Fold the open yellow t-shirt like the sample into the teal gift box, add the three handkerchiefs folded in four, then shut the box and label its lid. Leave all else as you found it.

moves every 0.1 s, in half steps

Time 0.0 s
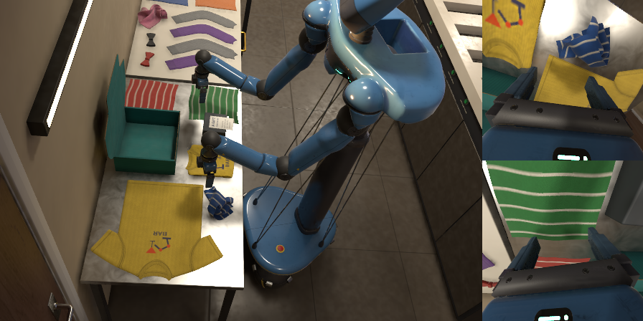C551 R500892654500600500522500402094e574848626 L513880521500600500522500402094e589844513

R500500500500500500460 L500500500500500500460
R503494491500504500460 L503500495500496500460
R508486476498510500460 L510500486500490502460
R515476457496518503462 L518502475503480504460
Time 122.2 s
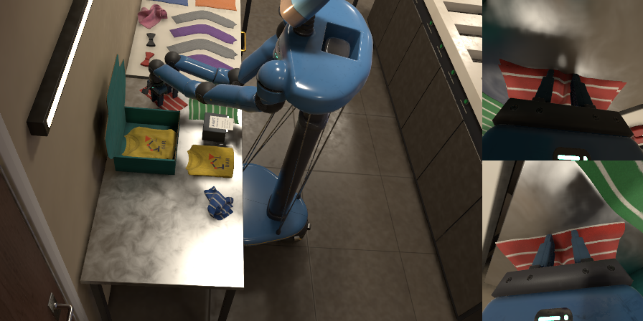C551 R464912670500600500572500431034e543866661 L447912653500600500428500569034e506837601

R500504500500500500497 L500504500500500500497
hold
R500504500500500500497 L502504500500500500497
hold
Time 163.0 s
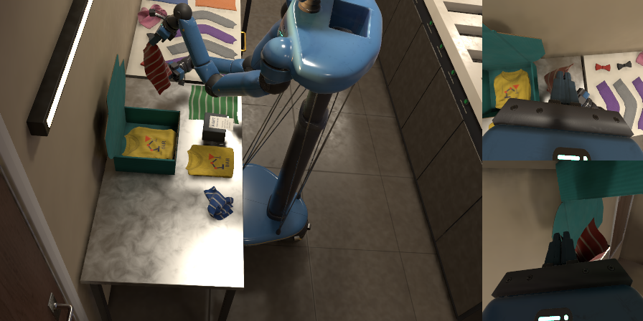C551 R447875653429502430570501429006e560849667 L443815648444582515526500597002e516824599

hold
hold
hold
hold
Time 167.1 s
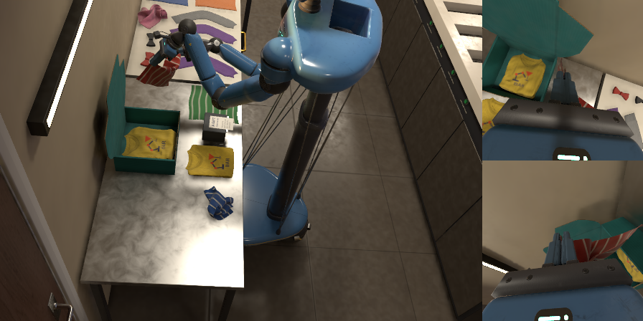C551 R458842665405508470513598486006e587855657 L446827628439579490483500599002e524834592

R500500500
hold
hold
hold
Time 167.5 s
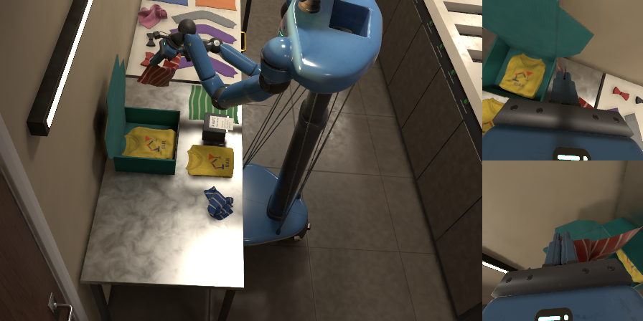C551 R458842665405508470513598487006e587855657 L446828628439579490483500599002e524834592

hold
hold
hold
hold
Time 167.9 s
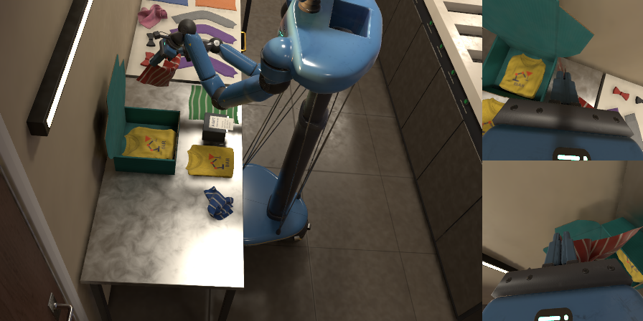C551 R458842665405508470513598486006e588855657 L446828628439579490483500599002e524834592

hold
hold
hold
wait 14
R500494500504502501500 L502502490507496503533
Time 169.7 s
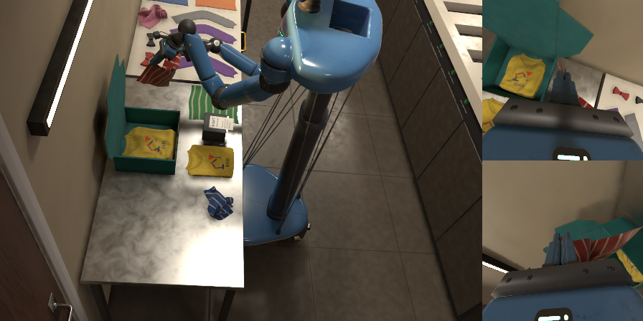C551 R458842665405508470513598486006e587855657 L446828628439579490483500599002e524834592

R498486498510504502500 L505504479515492504500
R497478496517506503500 L509506468521486505500
R497472494521508503500 L510506462528482508500
R495472495523508503500 L512508460530482510500
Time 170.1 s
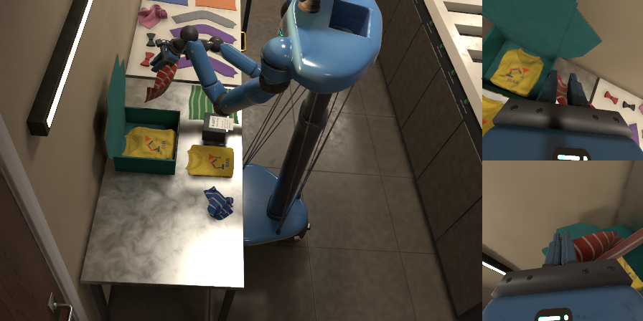C551 R458838665404510475511599497006e588855657 L447829621437577496474484595030e527839585

R495472497523508505500 L512508462530482508500
R493472497523510505500 L513510466530482508500
R493474497523510505500 L513510470530482508500
R493472497523508505500 L514510472530482508500
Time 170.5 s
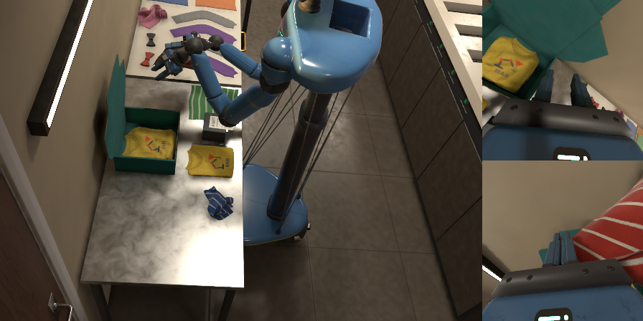C551 R456832664402510483508599515006e587855657 L450831614432573504463461584035e533846576

R493472497523508505500 L512510474530482508500
R493472495523508505500 L515510477532482509500
R493474497523508503500 L515510481532482509500
R493474497523508503500 L514510488530482508500
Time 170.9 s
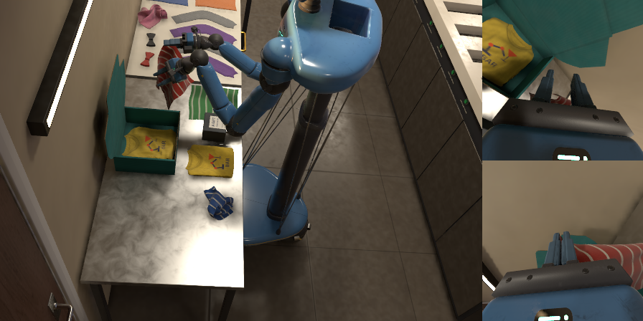C551 R455827663401510491507595531006e584854657 L453833609426567511456440567035e542850568

R491474497523508505500 L515512492530482508500
R491474497521508503500 L518512497531484505500
R491474497520508501500 L518512501531484503500
R489472496520508499500 L519514503533486503500
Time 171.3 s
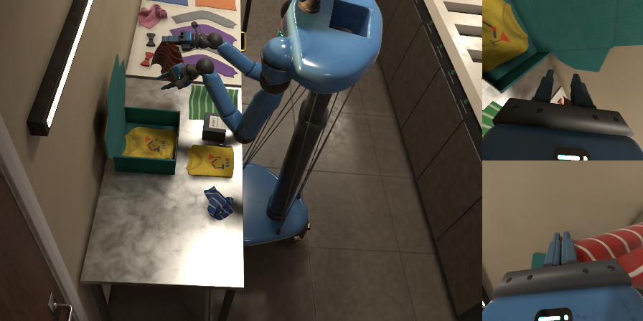C551 R453821663400509499507588546006e581854657 L457836608422560516451425544035e551853562

R487474494518508497500 L521516505533486501500
R485472494518506499500 L523514505533486501500
R483472495518506499500 L523514506533486501500
R483472497518508497500 L524516508533486501500
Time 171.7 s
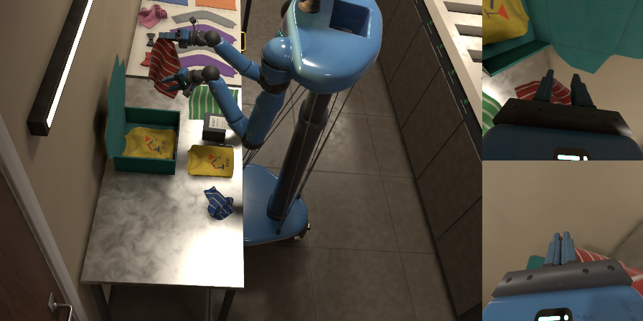C551 R449815661401510505511581558006e574853656 L462839609419555522448416519035e559854556

R485472496518508497500 L524516510535486501500
R485472496520506499500 L524516510535488501500
R485474496520506499500 L524516510533488501500
R485478496518508497500 L524516510533486501500
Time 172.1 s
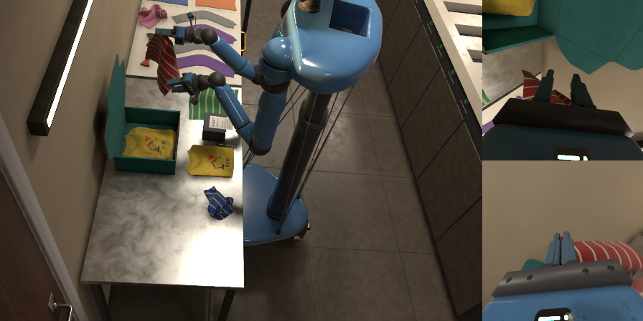C551 R446809661401510512515571568006e568852655 L467843611416548526449415491035e567855549

R488482498518508497500 L524516512535486501500
R490484498518506499500 L522516513535486501500
R494488499518506499500 L520516511533488501500
R496492501516506498500 L518514513532488499500
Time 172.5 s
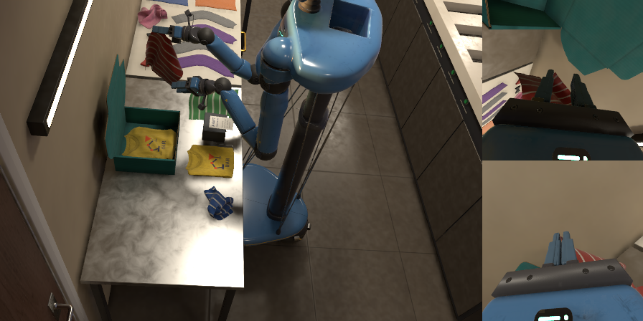C551 R444806660402509519520561577006e563850654 L472846614413540529452420464035e572854542

R498494500512504498500 L518514513534490497500
L517514516536492496500
L515514518536494496500
L515514520536496494500
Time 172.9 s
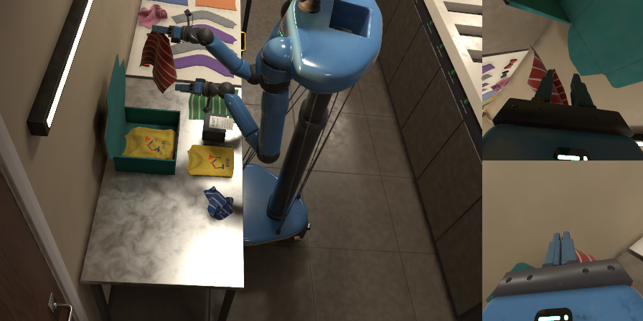C551 R443805660403508521522557579006e562850653 L475850617412534532453434442035e575853538

L516514522536496494500
L516512524536496494500
L516512526536496494500
L514514526536494494500
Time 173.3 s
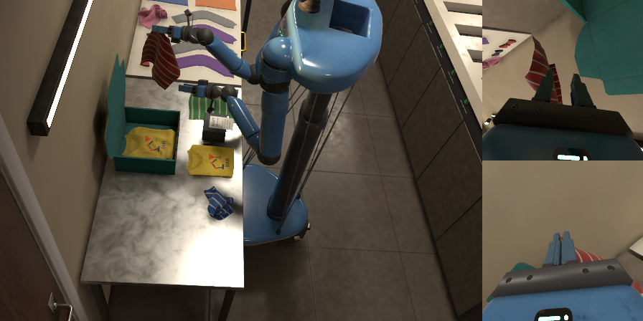C551 R443805660403509521522557579006e562850653 L479853623412528538453454425035e575853536

L513512528536494494500
L513512530536496494500
L513512530536496496500
L511510531536496496500
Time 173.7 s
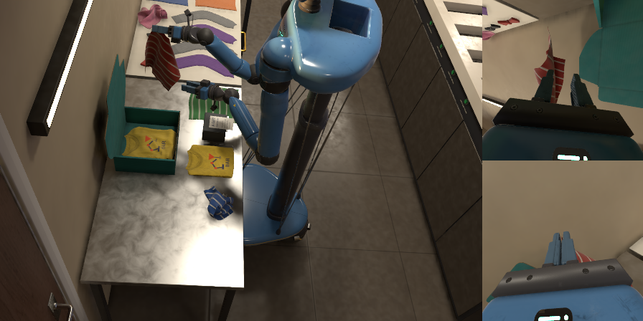C551 R443805660403509521522557579006e562850653 L481856629411520541455478413035e573853536

L511510531536496494500
L508508525528496496500
L505506517520498497500
L504502510512500498500
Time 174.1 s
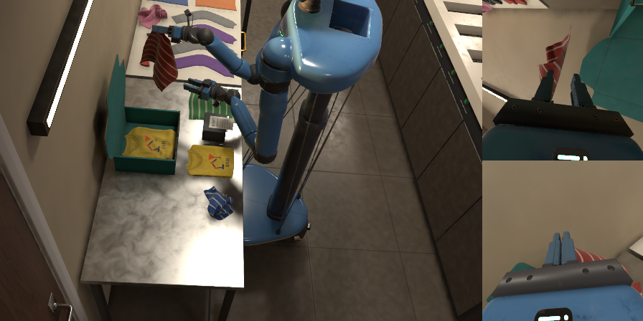C551 R443805660403509521522557579006e562850653 L483857635410514542458498409035e571854538

hold
L500500500
hold
hold
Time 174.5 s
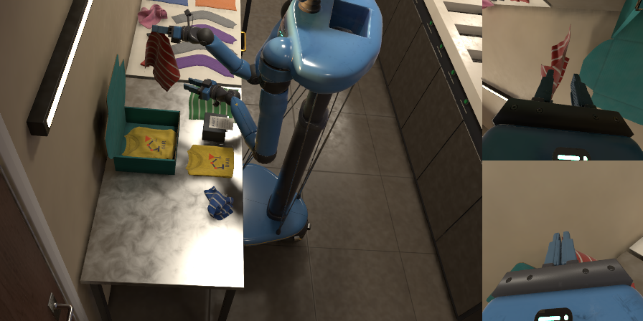C551 R443805660403509521522557579006e562850653 L483858635410513542457500410035e571854538

hold
hold
hold
hold
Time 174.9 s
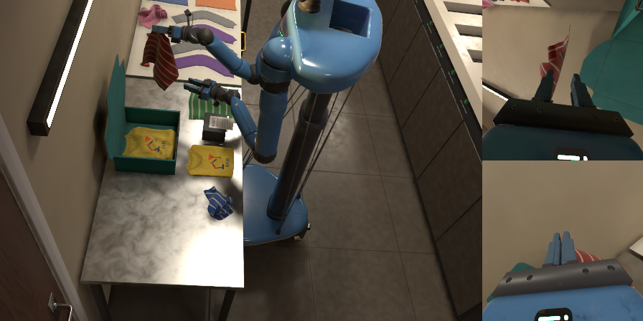C551 R443805660403509521522557579006e562850653 L483858635410513542457500410035e571854538

hold
hold
hold
hold
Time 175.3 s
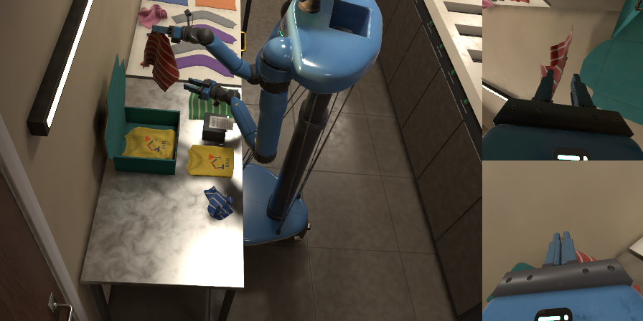C551 R443805660403509521522557579006e562850653 L483858635410513542457500410035e571854538

hold
hold
hold
hold
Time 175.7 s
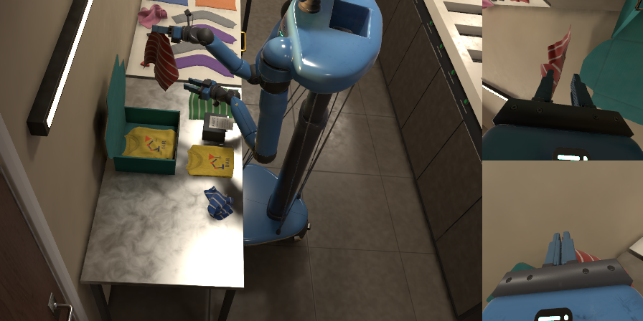C551 R443805660403509521522557579006e562850653 L483858635410513542457500410035e571854538

hold
hold
hold
hold
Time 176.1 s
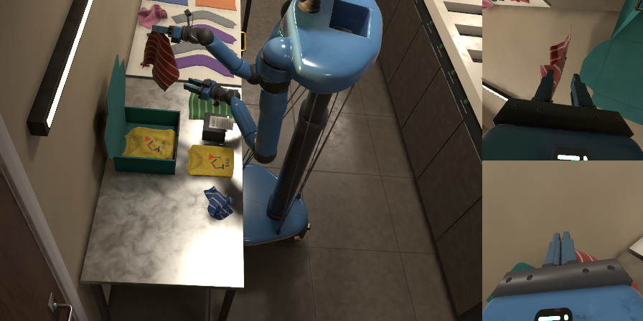C551 R443805660403509521522557579006e562850653 L483858635410513542457500410035e571854538

hold
hold
hold
hold
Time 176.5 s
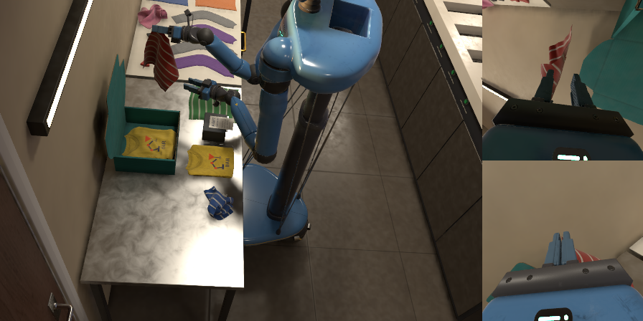C551 R443805660403509521522557579006e562850653 L483858635410513542457500410035e571854538

hold
hold
hold
hold
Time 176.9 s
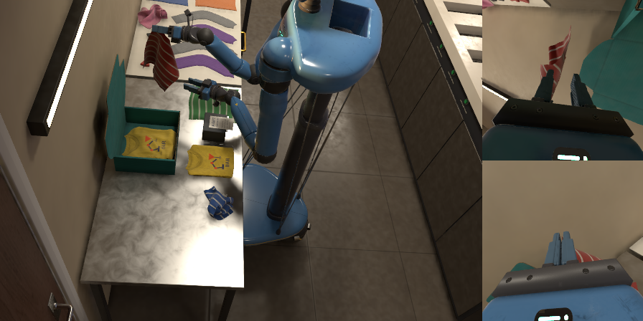C551 R443805660403509521522557579006e562850653 L483858635410513542457500410035e571854538

hold
hold
hold
hold
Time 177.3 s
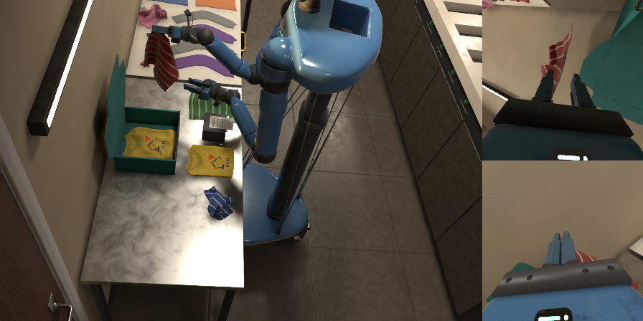C551 R443805660403509521522557579006e562850653 L483858635410513542457500410035e571854538

hold
hold
hold
hold
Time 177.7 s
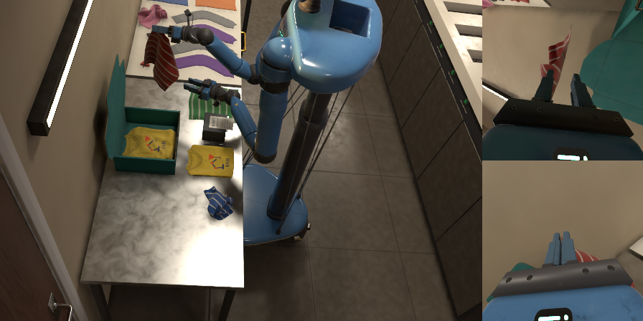C551 R443805660403509521522557579006e562850653 L483858635410513542457500410035e571854538

hold
hold
hold
hold
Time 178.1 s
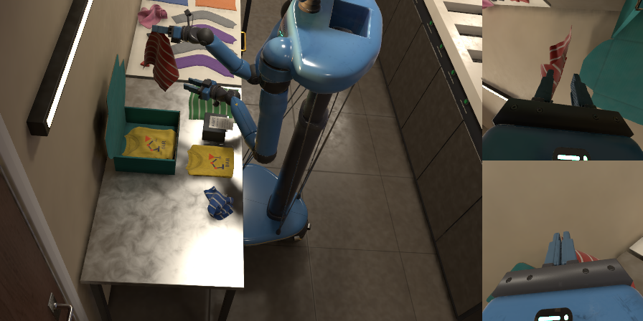C551 R443805660403509521522557579006e562850653 L483858635410513542457500410035e571854538

hold
hold
hold
hold
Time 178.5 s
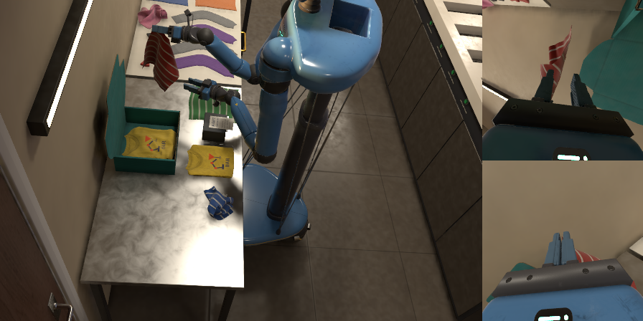C551 R443805660403509521522557579006e562850653 L483858635410513542457500410035e571854538

hold
hold
hold
hold
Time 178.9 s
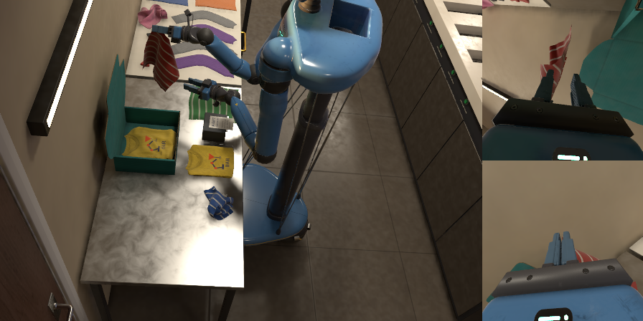C551 R443805660403509521522557579006e562850653 L483858635410513542457500410035e571854538

hold
hold
hold
hold
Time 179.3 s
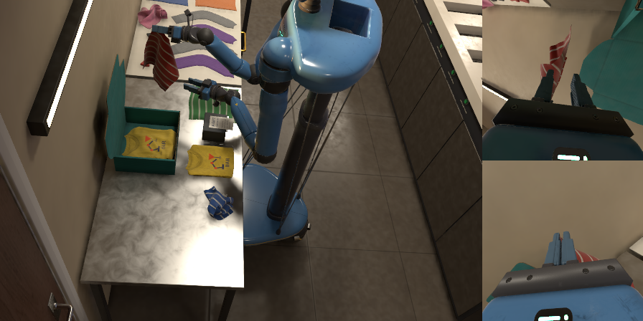C551 R443805660403509521522557579006e562850653 L483858635410513542457500410035e571854538

hold
hold
hold
hold
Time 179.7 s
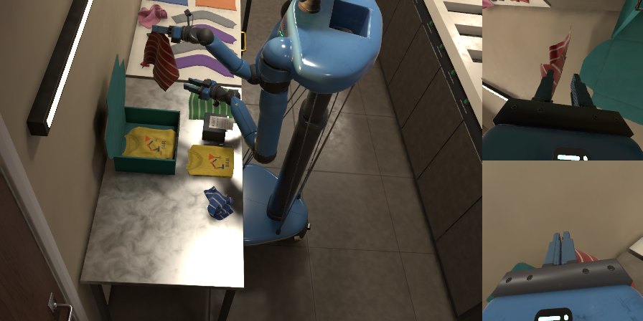C551 R443805660403509521522557579006e562850653 L483858635410513542457500410035e571854538

hold
hold
hold
hold
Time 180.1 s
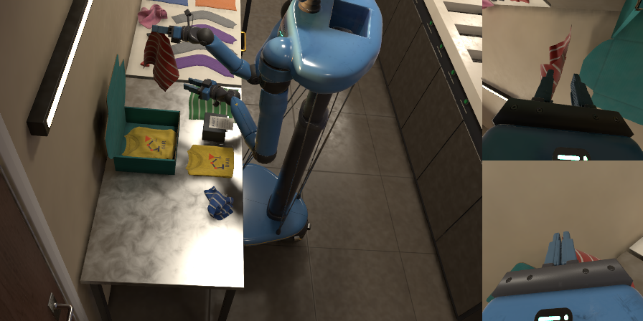C551 R443805660403509521522557579006e562850653 L483858635410513542457500410035e571854538

hold
hold
hold
hold
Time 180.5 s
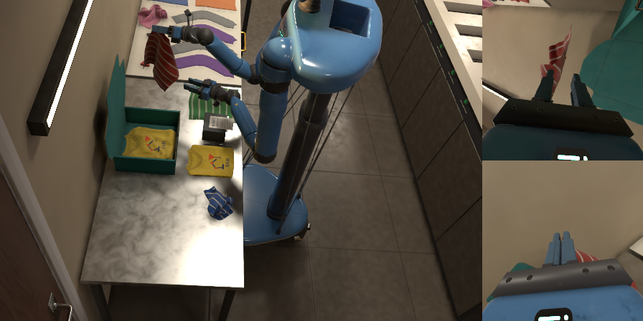C551 R443805660403509521522557579006e562850653 L483858635410513542457500410035e571854538

hold
hold
hold
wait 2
R504498501500498500500 L499500496498504498500
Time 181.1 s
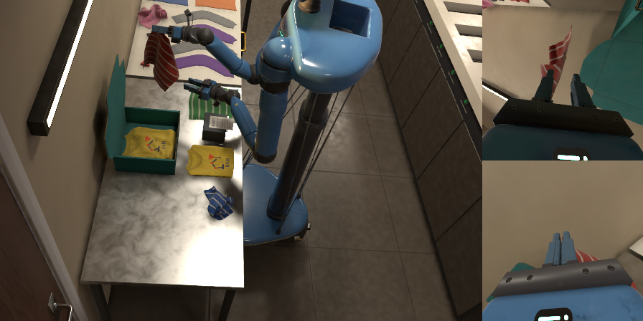C551 R443805660403509521522557579006e562850653 L483858635410513542457500410035e571854538

R511498504498494500500 L498500490495508497500
R515498508496488501500 L500502486495514495500
R519496507494486501500 L500502484495518493500
R522496509494484499500 L500500484495520493500
